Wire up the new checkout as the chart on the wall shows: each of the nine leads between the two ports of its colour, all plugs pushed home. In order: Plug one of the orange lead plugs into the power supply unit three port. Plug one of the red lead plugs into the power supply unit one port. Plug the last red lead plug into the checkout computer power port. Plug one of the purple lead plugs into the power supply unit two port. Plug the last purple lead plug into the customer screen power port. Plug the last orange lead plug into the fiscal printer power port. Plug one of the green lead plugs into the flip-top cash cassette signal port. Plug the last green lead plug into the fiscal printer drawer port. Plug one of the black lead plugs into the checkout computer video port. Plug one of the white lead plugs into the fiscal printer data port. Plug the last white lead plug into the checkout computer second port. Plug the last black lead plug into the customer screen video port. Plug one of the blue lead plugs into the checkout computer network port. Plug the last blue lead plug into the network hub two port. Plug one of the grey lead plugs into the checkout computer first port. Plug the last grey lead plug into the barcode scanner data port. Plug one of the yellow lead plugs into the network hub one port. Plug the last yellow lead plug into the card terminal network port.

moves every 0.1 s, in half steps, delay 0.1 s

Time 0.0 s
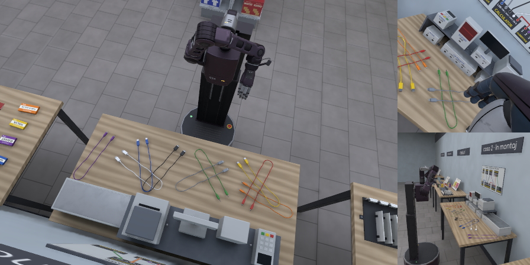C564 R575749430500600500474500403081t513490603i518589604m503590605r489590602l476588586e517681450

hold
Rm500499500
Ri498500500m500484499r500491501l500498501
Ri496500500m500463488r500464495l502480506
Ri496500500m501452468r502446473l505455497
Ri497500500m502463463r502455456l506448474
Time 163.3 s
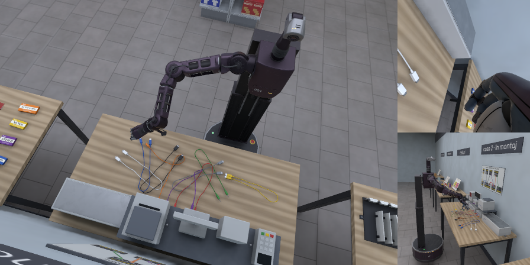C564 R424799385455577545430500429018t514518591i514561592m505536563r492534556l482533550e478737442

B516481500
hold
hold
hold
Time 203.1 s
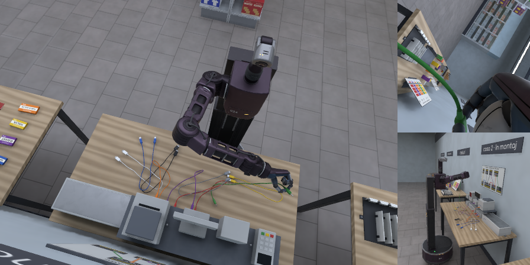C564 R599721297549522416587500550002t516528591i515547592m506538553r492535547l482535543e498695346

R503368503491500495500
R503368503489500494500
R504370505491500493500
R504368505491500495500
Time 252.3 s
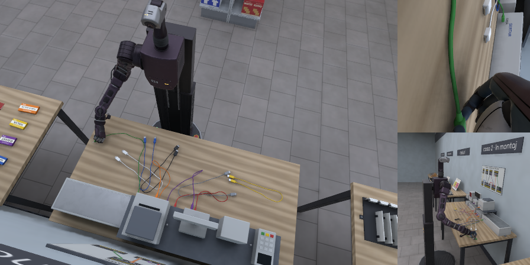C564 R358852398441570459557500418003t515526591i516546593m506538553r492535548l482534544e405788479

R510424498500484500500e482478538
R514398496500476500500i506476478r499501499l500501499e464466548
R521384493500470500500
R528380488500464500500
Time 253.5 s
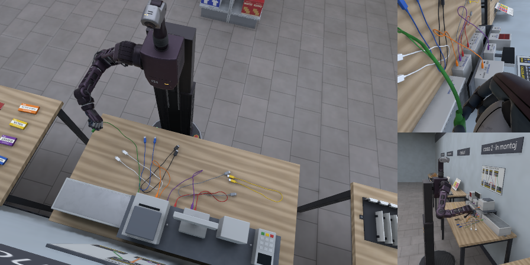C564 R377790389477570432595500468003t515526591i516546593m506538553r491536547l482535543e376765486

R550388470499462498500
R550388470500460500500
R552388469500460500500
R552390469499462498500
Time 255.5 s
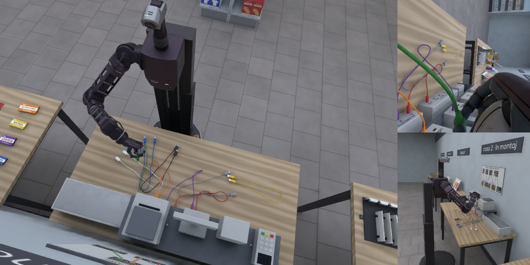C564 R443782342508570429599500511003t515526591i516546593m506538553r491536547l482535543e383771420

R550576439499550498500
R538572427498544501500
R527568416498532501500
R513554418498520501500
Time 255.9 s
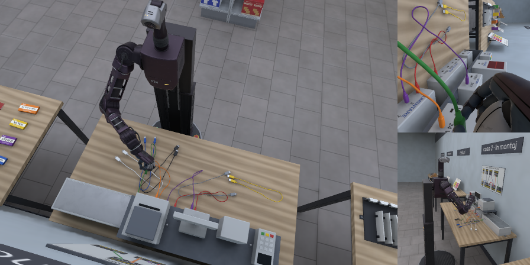C564 R451796329487570430598499481003t515526591i516546593m506538553r491536547l482535543e402779415

R503538431
R497520458
R499510483
hold
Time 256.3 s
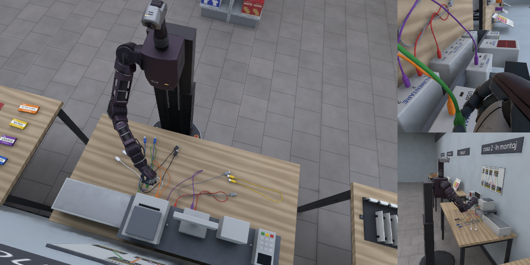C564 R452803317483570430597500475003t515526591i516546593m506538553r491536547l482535543e407778410

hold
hold
hold
hold
R502500504
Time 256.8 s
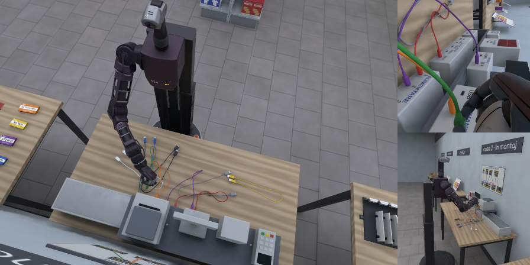C564 R452803317482569430597499475003t515526591i516546593m506538553r491536547l482535543e407778410

hold
hold
R503500501
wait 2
R502516499500498500500
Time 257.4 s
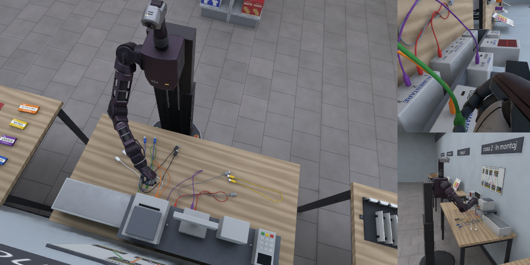C564 R452803317482569430597499475003t515526591i516546593m506538553r491536547l482535543e407778410

R502532495501494502500e495494493
R500542491501492502500
R499538487501492502500
R499528483500494500500
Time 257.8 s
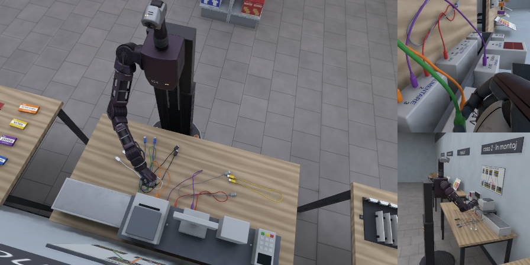C564 R451810315485570430598500479003t515526591i516546593m506538553r491536547l482535543e407777408

R498514481
R497504484
R500502489
R501500493
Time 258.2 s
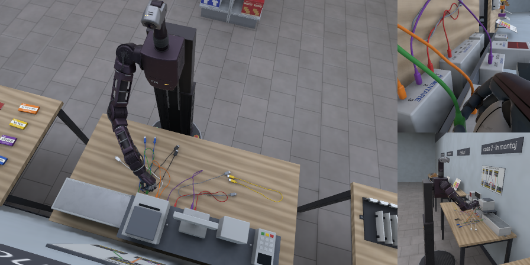C564 R451812312486570430598500481003t515526591i516546593m506538553r491536547l482535543e408775406

R502498495
R500498496
R499498494
R498498494
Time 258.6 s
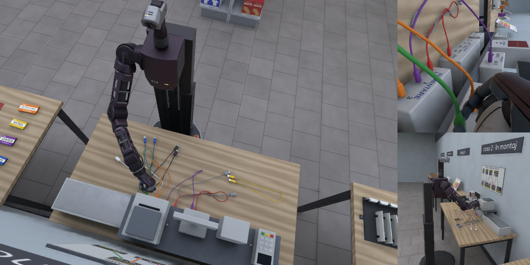C564 R451812310486570430598500481003t515527591i516546593m506538553r491536547l482535543e408774405

R498498494
R498500494
R498500494
hold
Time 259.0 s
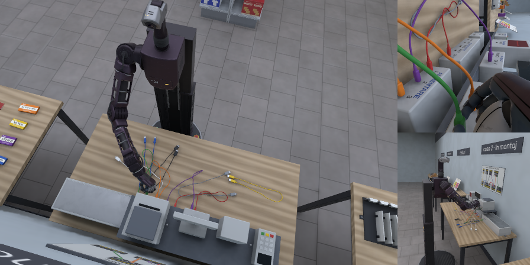C564 R450812310486570430598500481003t515527591i516546593m506538553r491536547l482535543e409774404

hold
hold
hold
hold
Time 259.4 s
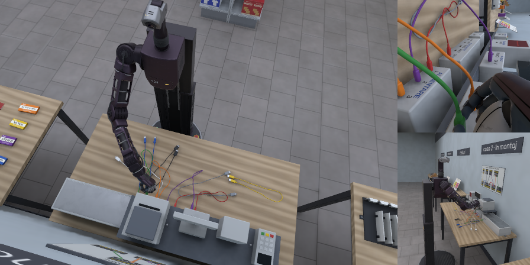C564 R450812310486570430598500481003t515527591i516546593m506538553r491536547l482535543e409774404

R497500493
R495500489
R494500487
R494498487
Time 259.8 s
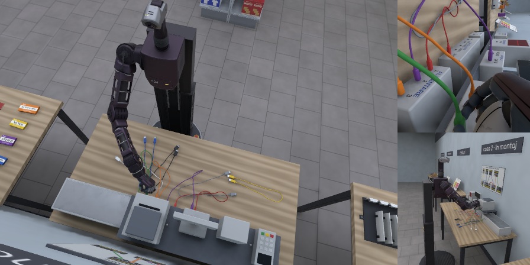C564 R450812309486570430598500481003t515527591i516546593m506538553r491536547l482535543e409773403

R494498485
R495500483
R494502481
R492502482t500523484r500501500
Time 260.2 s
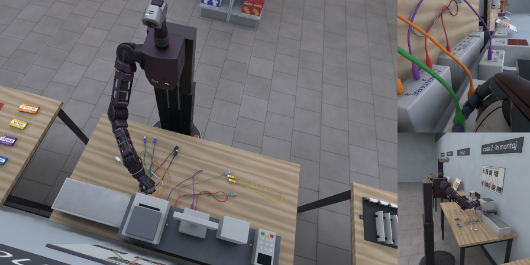C564 R450812308486570430598500481003t517527591i516546593m506538553r491536547l482535543e410772402

R492500482
hold
hold
hold
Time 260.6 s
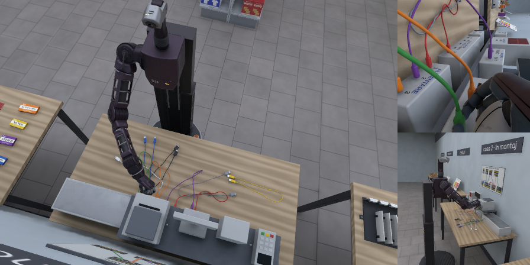C564 R450812307486570430598500481003t516527591i516546593m506538553r491536547l482535543e410772402

hold
hold
hold
hold
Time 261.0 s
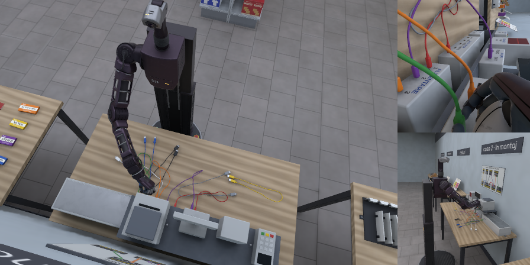C564 R450812307486570430598500481003t516527591i516546593m506538553r491536547l482535543e410772402

hold
R499500498t499517491i504481486
R502500506t499505498i501493497
R503500507t500499500i500501500
Rt501496500i500504500
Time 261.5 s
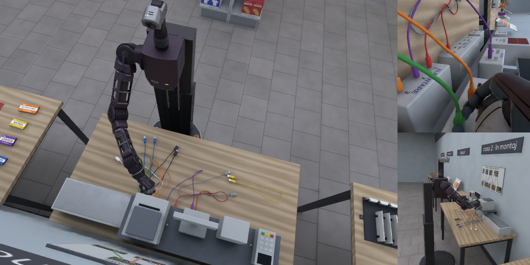C564 R450812308486570430598500481004t515526591i516546593m506538553r491536547l482535543e409773403

Rt501495500i500507500
Rt499488499i498516498m500499504r500500503l500499501
Rt498493500i498513498m500498506r500498505l500498504
Rt498497499i498508499m500498506r500499503l500499503
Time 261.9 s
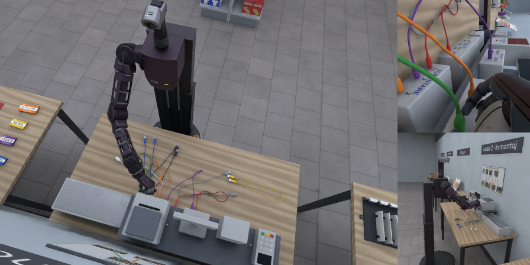C564 R450812308486570430598500481020t515516591i514561591m506536557r491535550l482534545e409773403

Rm500500505r500498505l501499505
Ri500499500m500501504r500499504
Rt499501500l500499503
hold
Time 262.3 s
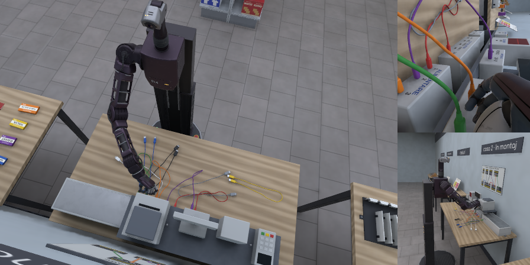C564 R450812308486570430598500481019t514517590i514561591m506537562r492534555l482533549e409773403

Rr500500501l500500501
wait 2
R508478523t500499500i500501500
R513456545
R517434569
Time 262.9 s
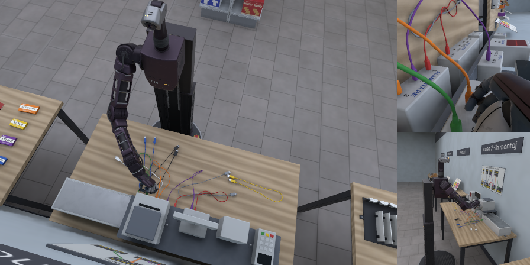C564 R451808312486570430598500481019t513517591i514561591m506537562r492534555l482533550e407775406

R520424581e465518541
R524418590e469516539
R527418593e478514534
R527424587e487512525
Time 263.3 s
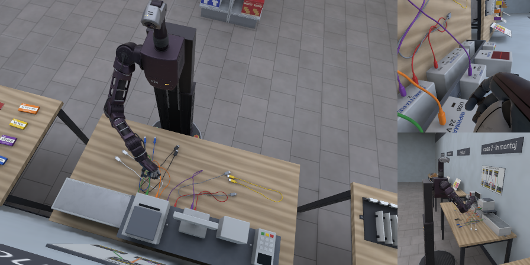C564 R455793329486569429598500481020t513517591i514562591m506537562r492534555l482533550e401778414

R524432577e494506516
R521446563
R516460547
R511478526
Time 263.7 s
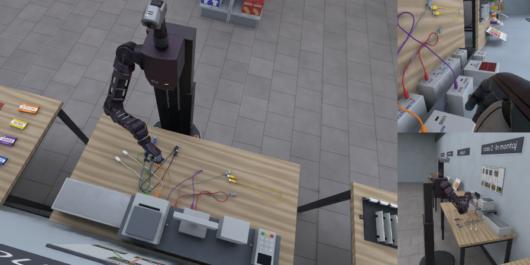C564 R459781342486569429598500480020t513517591i514562591m506537562r492534555l482533550e400780417

R507492510
hold
hold
Re493494494
R504498500e469474483
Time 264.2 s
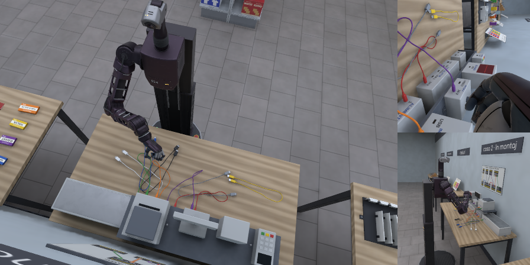C564 R459781343486570430598500481020t513517591i514562591m506537562r492534555l482533550e400779417

Re446452471
Re437436464
Re441430464
Re447426464
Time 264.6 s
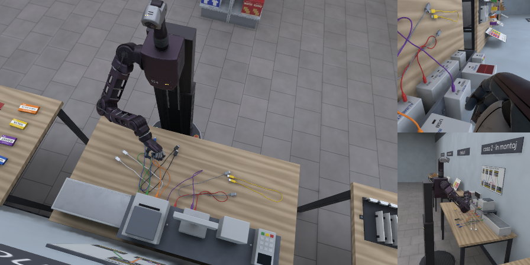C564 R459780343486569429598500480020t513517591i514562591m506537562r492534555l482533550e389768410

Re454424465
Re463422466
Re470420467
R500500500e478434475
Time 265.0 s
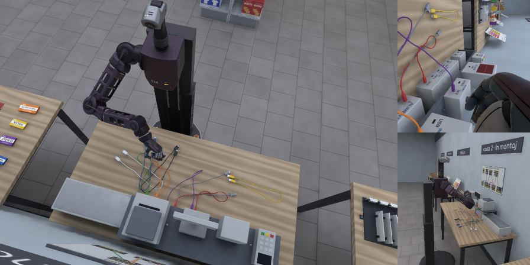C564 R459780343486569429598500480020t513517591i514562591m506537562r492534555l482533550e382753403

hold
hold
hold
B500501500
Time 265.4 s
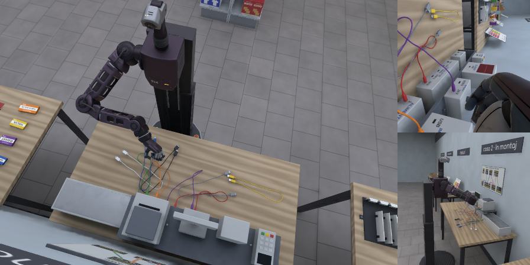C564 R459780343486570429598500480020t513517591i514562591m506537562r492534555l482533550e381749402

B500505500
B499511500
R507500501 B499518500
B498526500
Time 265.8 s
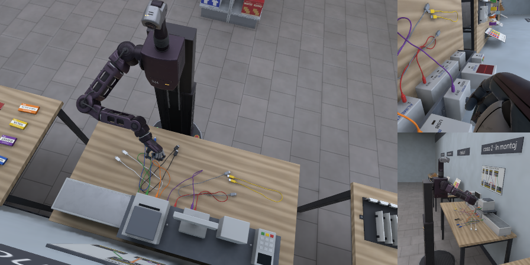C564 R462780342486570430598500481020t513517591i514562591m506537562r492534555l482533550e385749401

B498532500
B498538500
B497544500
B497550500
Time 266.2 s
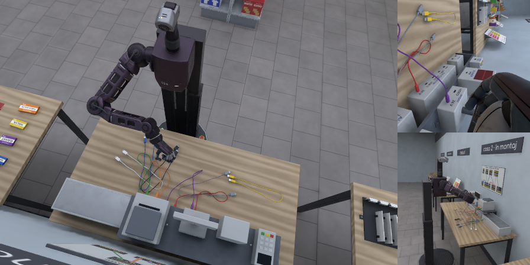C564 R477780340486570430598500481020t513517591i514562591m506537562r492534555l482533550e401749398

B497554500
B496559500
B496562500
B496565500
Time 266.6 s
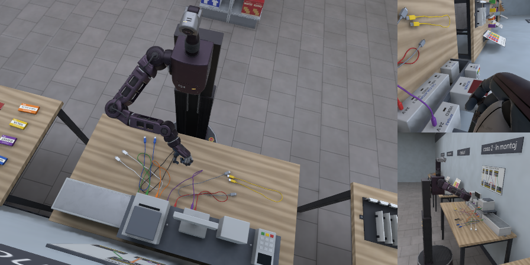C564 R504780336486570430598500481020t513517591i514562591m506537562r492534555l482533550e426749394

B496568500
B495571500
B495572500
B495573500
